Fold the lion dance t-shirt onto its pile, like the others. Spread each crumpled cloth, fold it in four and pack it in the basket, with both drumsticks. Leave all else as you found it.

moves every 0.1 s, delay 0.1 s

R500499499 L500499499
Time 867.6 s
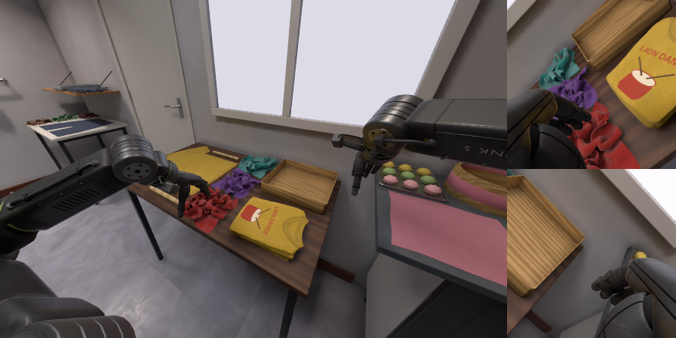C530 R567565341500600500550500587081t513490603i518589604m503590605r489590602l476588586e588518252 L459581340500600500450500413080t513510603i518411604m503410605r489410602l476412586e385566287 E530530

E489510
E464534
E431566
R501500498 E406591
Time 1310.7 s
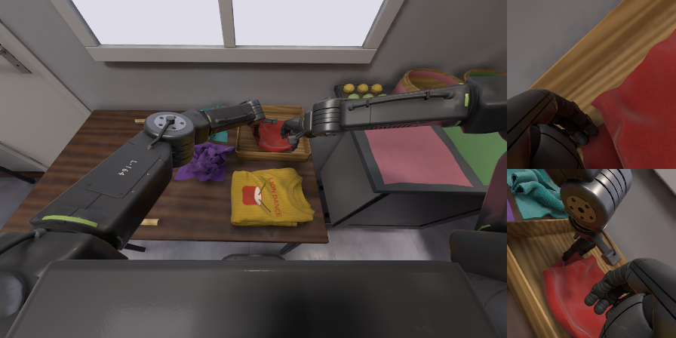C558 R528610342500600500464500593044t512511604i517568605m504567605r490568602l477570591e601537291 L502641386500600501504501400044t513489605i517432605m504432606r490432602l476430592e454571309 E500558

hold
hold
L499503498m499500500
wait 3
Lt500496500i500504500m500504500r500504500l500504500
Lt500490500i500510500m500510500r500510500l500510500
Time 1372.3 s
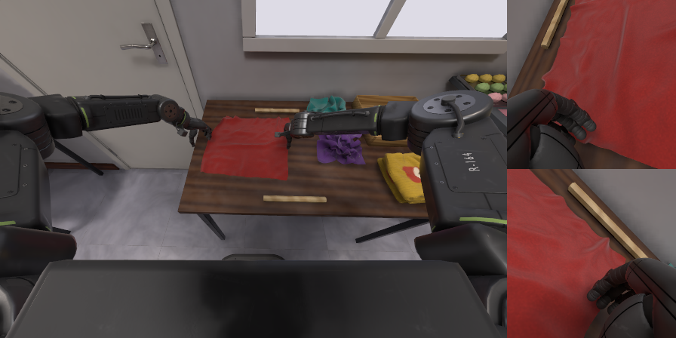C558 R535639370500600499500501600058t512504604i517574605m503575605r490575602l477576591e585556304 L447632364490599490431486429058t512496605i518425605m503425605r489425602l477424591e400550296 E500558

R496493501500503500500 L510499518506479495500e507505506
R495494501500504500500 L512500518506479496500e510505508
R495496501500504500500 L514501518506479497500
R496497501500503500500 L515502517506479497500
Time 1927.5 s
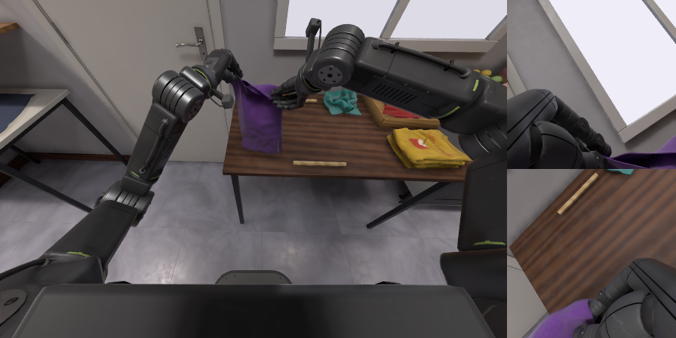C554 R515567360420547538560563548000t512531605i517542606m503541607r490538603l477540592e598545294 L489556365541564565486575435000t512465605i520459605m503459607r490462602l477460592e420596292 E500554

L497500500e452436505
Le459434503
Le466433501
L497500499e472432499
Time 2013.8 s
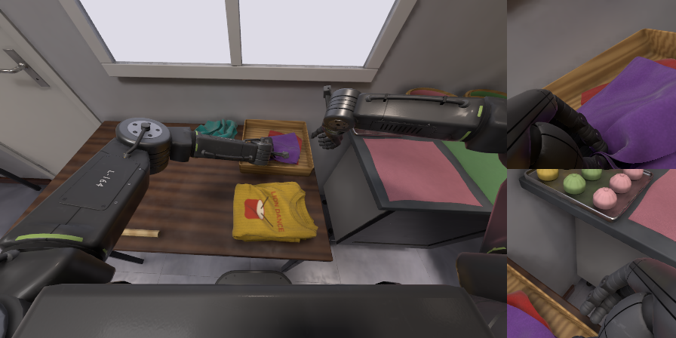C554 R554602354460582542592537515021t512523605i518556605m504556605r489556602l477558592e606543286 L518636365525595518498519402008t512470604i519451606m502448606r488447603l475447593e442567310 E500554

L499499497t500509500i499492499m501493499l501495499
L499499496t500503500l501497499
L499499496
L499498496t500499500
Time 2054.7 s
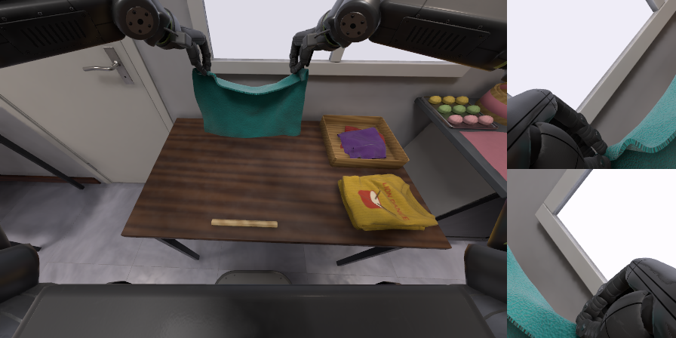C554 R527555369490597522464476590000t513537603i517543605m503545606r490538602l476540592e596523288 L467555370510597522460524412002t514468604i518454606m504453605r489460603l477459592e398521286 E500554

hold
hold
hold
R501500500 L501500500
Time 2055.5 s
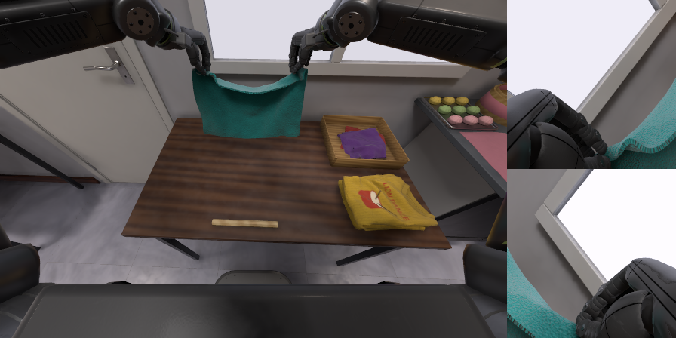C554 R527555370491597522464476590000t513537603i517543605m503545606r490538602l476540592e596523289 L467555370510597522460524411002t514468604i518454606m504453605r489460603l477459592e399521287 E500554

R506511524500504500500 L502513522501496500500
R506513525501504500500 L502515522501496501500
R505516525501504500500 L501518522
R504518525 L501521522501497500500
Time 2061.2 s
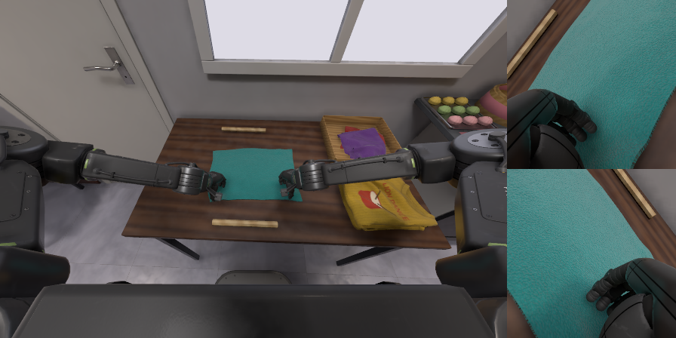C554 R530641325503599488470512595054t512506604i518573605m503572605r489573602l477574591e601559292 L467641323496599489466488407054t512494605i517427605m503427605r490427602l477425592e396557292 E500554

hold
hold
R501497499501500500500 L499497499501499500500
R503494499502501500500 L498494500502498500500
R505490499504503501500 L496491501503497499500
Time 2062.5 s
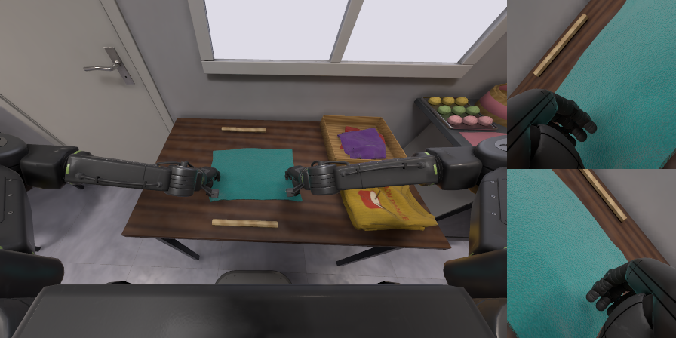C554 R534633325501600498478502598054t512506604i518573605m503572605r489573602l477574591e606558287 L464633325499600498476498403054t512494605i517427605m503427605r490427602l477425592e391556288 E500554

hold
R501498499 L500498500501499500500
L500499499
hold
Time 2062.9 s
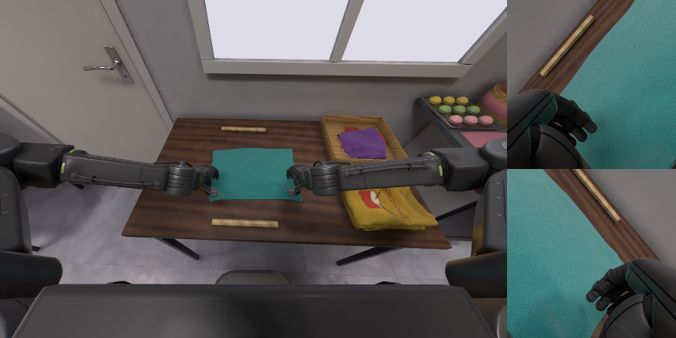C554 R534631325500600500480500598054t512506604i518573605m503572605r489573602l477574591e607557286 L463631325500600500478500402054t512494605i517427605m503427605r490427602l477425592e391555288 E500554

hold
R501503500500501500500 L500503500500499500500
R502508502500502500500 L501508502500497500500
R503513503500504500500 L502513503500496499500
R504516504501505500500 L503516504500495499500
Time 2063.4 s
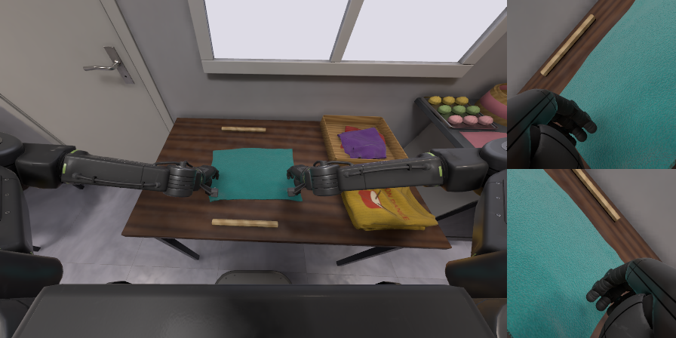C554 R535632325500600500480500598054t512506604i518573605m503572605r489573602l477574591e607558286 L463632325500600500479500402054t512494605i517427605m503427605r490427602l477425592e391555288 E500554

R504516504501505500500e495508504 L503516504500495500500
R504514503501504500500 L503514504500495500500
R503510502
L502505501
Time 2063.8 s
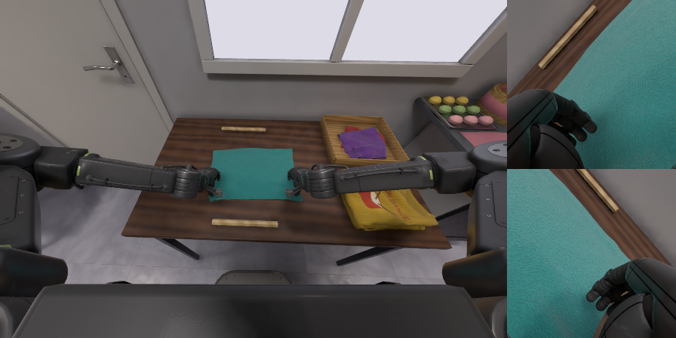C554 R536637327500600500485500599054t512506604i518573605m503572605r489573602l477574591e606560287 L464637327500600500484500401054t512494605i517427605m503427605r490427602l477425592e394559290 E500554

hold
hold
hold
R500503499 L500503500
R500507500 L499507500
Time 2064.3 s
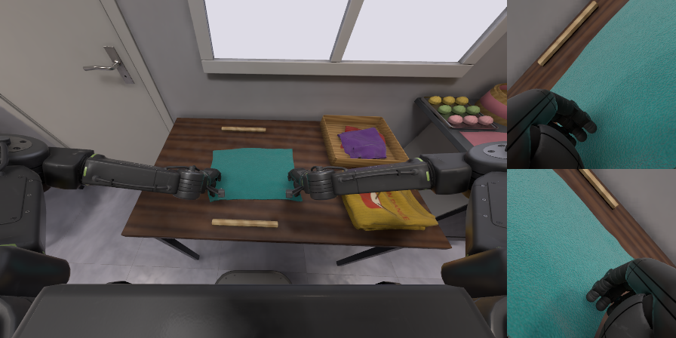C554 R536638327500600501486499599054t512506604i518573605m503572605r489573602l477574591e606561287 L465638327500600500486500401054t512494605i517427605m503427605r490427602l477425592e395560291 E500554

R499510500499501500500 L499511500501501500500
R499511500 L499512500
R499508499 L500509499
hold
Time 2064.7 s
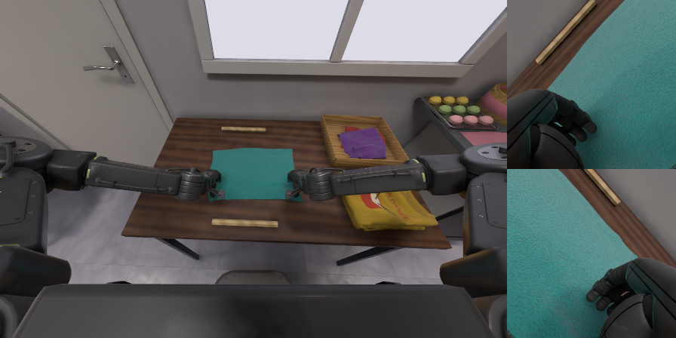C554 R536641327500600500487500599054t512506604i518573605m503572605r489573602l477574591e605563288 L465641327500600500485500401054t512494605i517427605m503427605r490427602l477425592e395561291 E500554

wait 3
R500500499
R500501499 L500501499
R500502499 L500502499
hold
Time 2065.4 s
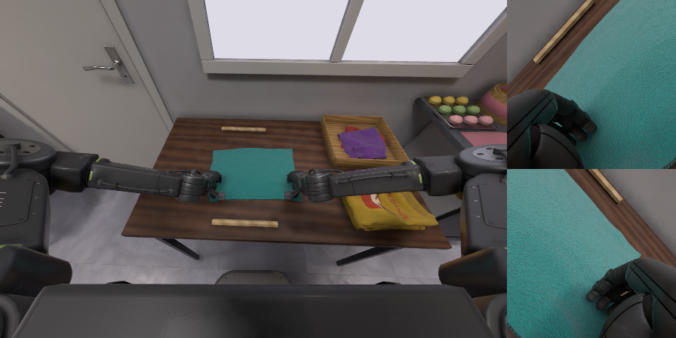C554 R536642327500600500487500599055t512506604i518573605m503572605r489573602l477574591e605564288 L465642327500600500485500401054t512494605i517427605m503427605r490427602l477425592e395562291 E500554

L500502499t501499499m501500500
R500502499t501500500m501500500
hold
L500502499
Lm500500501
R500502499m500501501 Lt501499501
hold
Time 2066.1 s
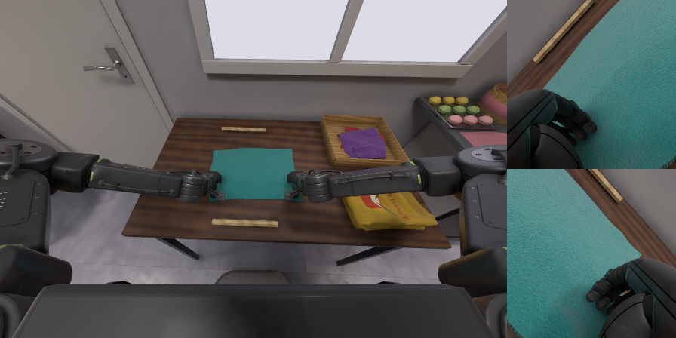C554 R536643327500600500487500599054t512506604i518573605m504572605r489573602l477574591e605564288 L465643328500600501485501401054t512494604i517427605m504427605r490427602l477425592e395563291 E500554

Rt501501500 Li501501500
Ri500499500
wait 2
R500502499500500500500t500506500i500494500m500495500r500495500l500493500 L500503499t500494500i500506500m500506500r500506500l500504500
Rt500512500i500489500m500489500r500489500l500488500 Lt500489500i500511500m500511500r500511500l500510500
Rt500512500i500488500m500488500r500488500l500488500 L500502499t500488500i499512500m500512500r500512500l500510500
R500502499500500500500t500511500i500488500m500488500r500488500 Lt500489500i499512500m500512500r500511500l500509499
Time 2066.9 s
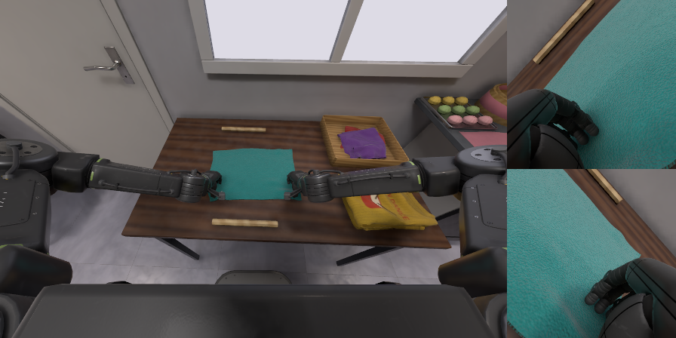C554 R536643328500600500487500599042t512512604i518566605m503566605r489566602l477565592e605564288 L465643328500600501485501401043t512490605i518434605m504434605r490435602l477433592e395563292 E500554

Rt500509500i500495500m500495500r500494500l500495500 Lt501489500i500505500m500505500r500505500l500503500
R501503499t500503500i500495500m500495500r500496500l500496500 Lt501494500i500506500m500505500r500504500l500504500
Rt500504500i500496500 Lt501490498i500507499m500504499r500506500l500507500
R501502499t501505499i500496499m500499500r500495500l500496500 Lt502479494i500514497m500508498r500507500l500509500
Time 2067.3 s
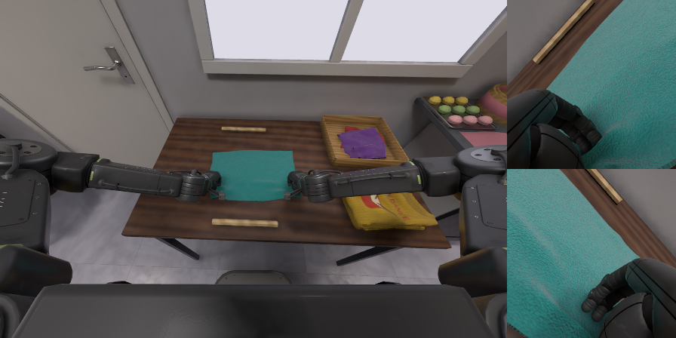C554 R536643328500600501487499599027t512519605i518559605m503558605r489557602l477558592e605564288 L465643328500600500485500401026t512481605i518442606m504442605r490443602l477440592e395563292 E500554

Rt502517496i500491498m500496499r500495500l500496500 Lt503473490i499516495m500509497r500506500l500508500
Rt503526491i499486496m500493498l500496500 Lt502482493m500507498r500505500l500505500
R500502499t502521492r500497500 L500502499t501491497i500508497m500504499r500504500l500504500
Rt501511496i500493498r500497500l500497500 Lt500497500i500506499m500502501r500504500l500503500
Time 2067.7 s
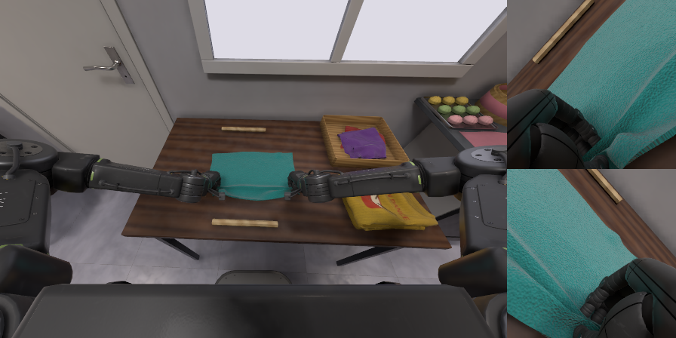C554 R536643327500600501487499599007t514533602i517551604m503553604r489552602l477554592e605564288 L465643328500600500485500401006t514468601i517449604m503449603r490450603l477449592e395563291 E500554

R500502498t500504499i500496499m500498500l500497500 Lt500500501i500504500
Rt500501500i500497500r500497500l500497500 L500503499t499501501r500503499l500502500
Rt499499500i500498500m500499500 Lt499501501r500503499l500502500
R500503499t499498501i500499500 L499503499t499502501i500503500r500503499l500502500
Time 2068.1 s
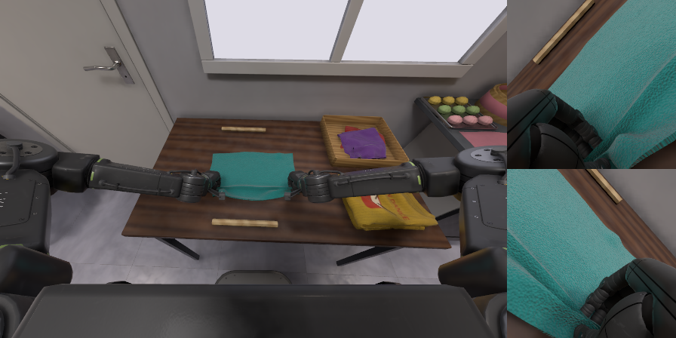C554 R536643328500600501487499599008t514532602i517551604m503553604r489549603l477550592e605564288 L465643328500600501485501401008t514470603i517450605m503450605r489453602l477452592e395563292 E500554

Rt499498501l500499500 L499503498500500500500t499502501l500502500
Rt499497501i500500501m500500501 Lt499502501i501502500r500502500
Ri500501501
Rt500497501 Lr500502500l500501500
Rr500499500 Lt499502500
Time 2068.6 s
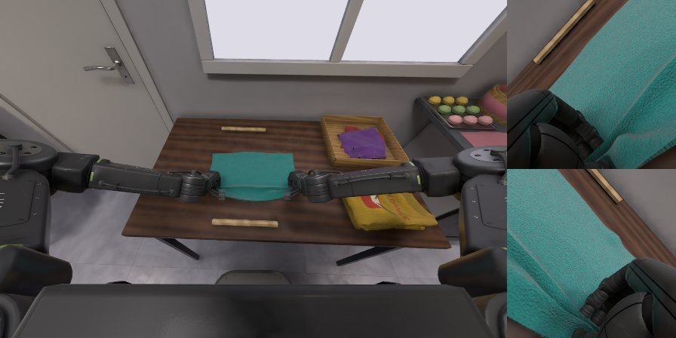C554 R536643328500600501487499599011t513528603i517551605m503552605r489548603l477549592e605564288 L465643328500600501485501401009t514472604i518450606m503450605r489455602l477454592e395563292 E500554

L500503499
Rl500499500
Lt499502501m500501501
Rt499498501
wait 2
R500502498t500503499i500498500m500499500r500499500 Lt499496499i500504499m500502499l500501500
Rt501510497i500495499m500497500 L499502498t500489497i499507498m500504499r500501500
Rt501517494i500491497m500495499 Lt501482494i499511496m500506498
Rt502518493i500490496m500495498l500499500 Lt501481493i499512496m500506498
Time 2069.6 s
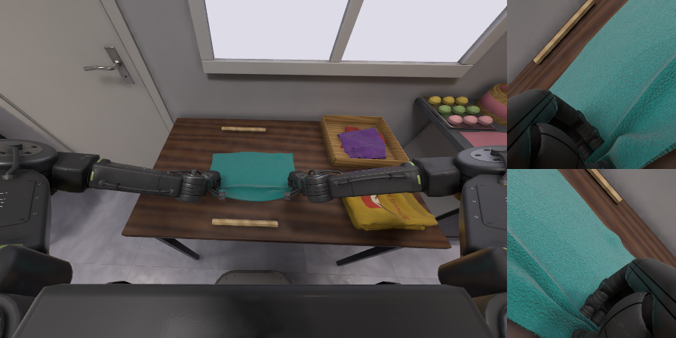C554 R536643328500600501487499599009t513529604i517550605m503551605r489547603l477548592e605564288 L465643328500600501485501401008t514472604i518451605m503452605r489456602l477455592e395563292 E500554

Rm500495498r500498499 Lm500506498r500502499l500501500
Lt501482493r500503499
Rl500499500 Lt501481493i499513495m501506498l500502500
Rr500499500 Lm501507497r501503500
Ri499490497
Rm501494499 Lt501480492r501503499
R501502499t502516494 Li500514495
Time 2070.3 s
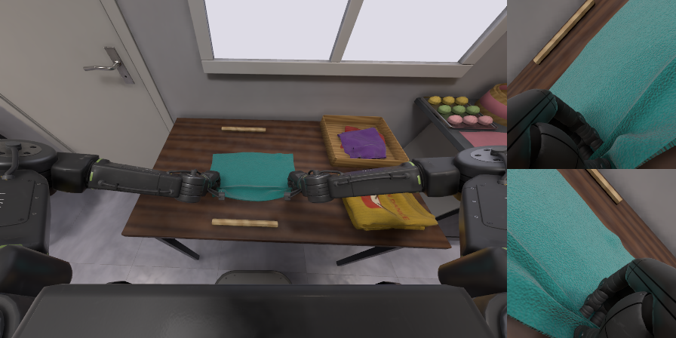C554 R536643328500600501487499599005t513532603i517549605m503550605r489546603l477547592e605564288 L465643328500600501485501401005t514470604i517452606m503453605r489457603l477458592e395563291 E500554

Ri500489496r500498500l500499500
Rt502517493m500494498
Lt501480492l500501500
Rl500499500 Lr500503499
Lm500507497
hold
R500500499 L500500499
R501497499 L500497499t501479492
R501492499 L500493499
R501488499 L500488500
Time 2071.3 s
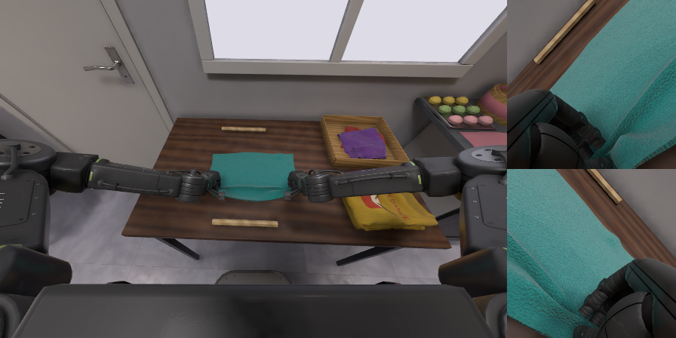C554 R536642328500600501487499599005t513532603i518549605m503549605r489545603l477545592e605564288 L465642328500600501485501401005t514471604i519453606m503454605r489458603l477459592e395563291 E500554

R501483499 L499484500500499500500i497514494m501507497l500501500
R501481500i499489496 L499482500
R501482500 L499482500
R501484500 L499484500
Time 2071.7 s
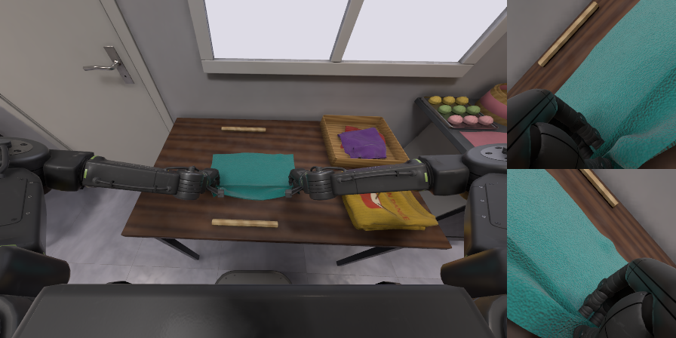C554 R536639327500600501487500599005t513532603i518549605m503549605r489545603l477545592e606562287 L464639328500600501485501401004t514470604i518452606m503454605r489459603l477459592e394561290 E500554

R500487500r500498499 L499488501
R500492500499499500500
hold
L499498499
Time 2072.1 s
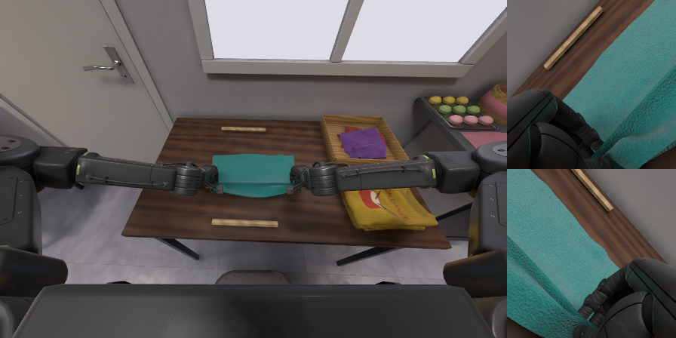C554 R536634328500600500487500599005t513532603i518549605m503549605r489544603l477545592e607560286 L464634328500600501486501401004t514470604i517452606m504454605r489459603l477460592e393559290 E500554

R501499499500500500500
hold
hold
R500493500e498494502 L500493500
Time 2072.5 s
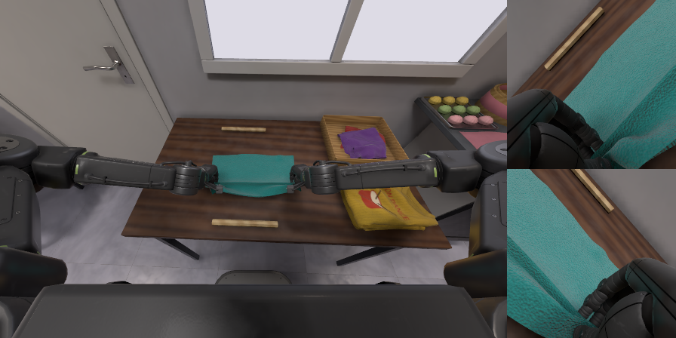C554 R536634328500600500486500599005t513532603i518549605m503549605r489544602l477545592e607559286 L464634328500600501486501401004t514470604i517452606m504454605r489459603l477460592e393558290 E500554

R500486501 L501486501499500501500
R499478502 L502478502e500484502
R499472501 L502472503e499481501
R499467501 L502467502
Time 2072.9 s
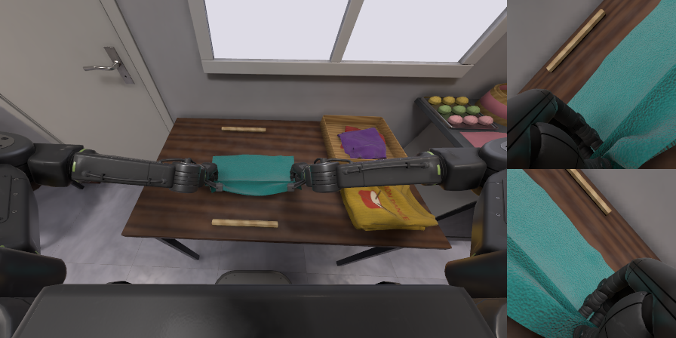C554 R536631328500600500486500599005t513532603i518549605m503549605r489544602l477545592e607557286 L464631328500600500486500401004t514470604i517452606m504454605r489459603l477460592e393556290 E500554

R499463501 L502463502
R499460501t502518493 L501460501e496475496
R499458500m500494497 L501457501
R500457500 L501456500
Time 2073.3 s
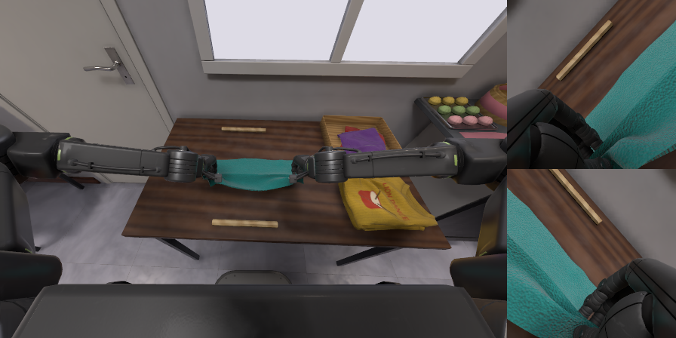C554 R536621329500600500486500599005t513532603i518549605m503549605r489544602l477545592e609552285 L465621329499600500486500401004t514470604i517452606m504454605r489459603l477460592e392551289 E500554

R500456499i499488496e503477494 L501456499
R500457498l500499500e502476494 L500457498
R500458498 L500458498
R499461497m501493497r501498500 L500461498
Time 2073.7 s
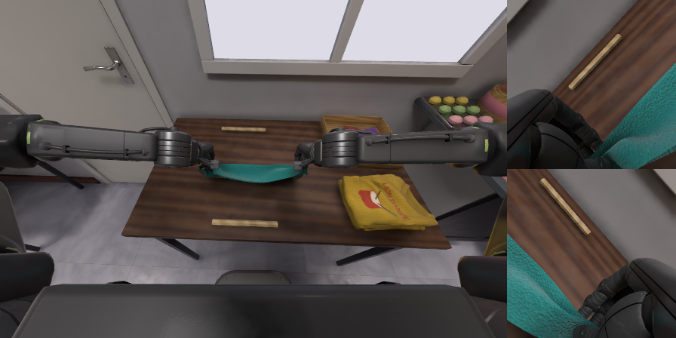C554 R536608329500600500487500599005t513532604i518549605m503549605r489544602l477545592e610545283 L465608330499600500486500401004t514470604i517452606m504454605r489459603l477460592e391543287 E500554

R500464497 L500464497
R500469496 L501469496
R500474495500501500500 L500474495e497486494
R500482496 L500482496e499489496
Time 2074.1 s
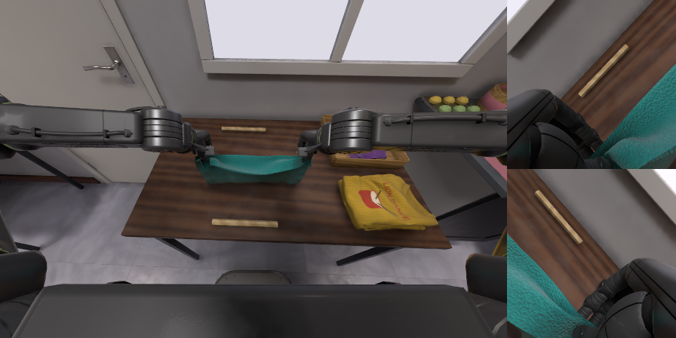C554 R536596328500600500486500599005t514532604i518549605m504549605r489544603l477544592e611540281 L465596329499600500486500401004t514470604i517452606m504454605r489459603l477460592e390538285 E500554

Rt501519492
hold
hold
R500499499 L500499499
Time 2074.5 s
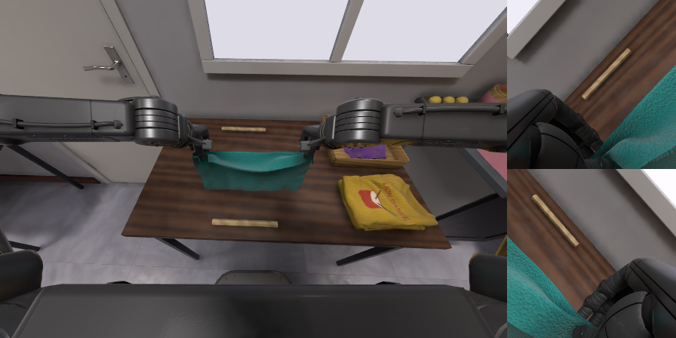C554 R536592328500600500487500599005t513532604i518549605m504549605r490544603l477544592e611538280 L465592328499600500486500401004t514470604i517452606m504454605r489459603l477460592e390535284 E500554

hold
hold
hold
hold
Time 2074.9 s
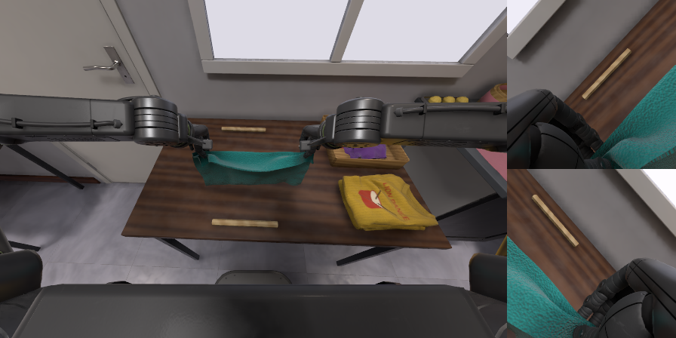C554 R536592328500600500487500599005t513532604i518549605m504549605r490544603l477544592e611538280 L465592328499600500486500401004t514470604i517452606m504454605r489459603l477460592e390535284 E500554

hold
hold
hold
hold
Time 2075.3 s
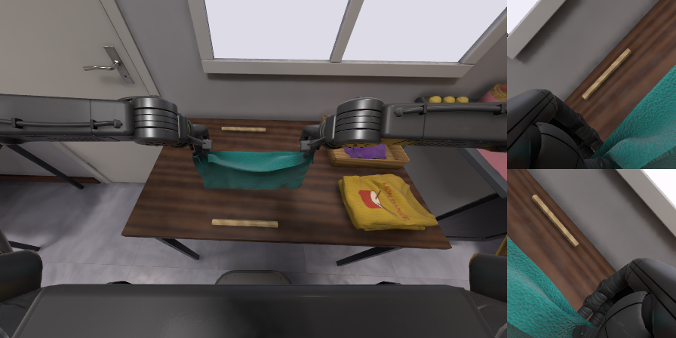C554 R536592328500600500487500599005t513532604i518549605m504549605r490544603l477544592e611538280 L465592328499600500486500401004t514470604i517452606m504454605r489459603l477460592e390535284 E500554

hold
hold
hold
hold
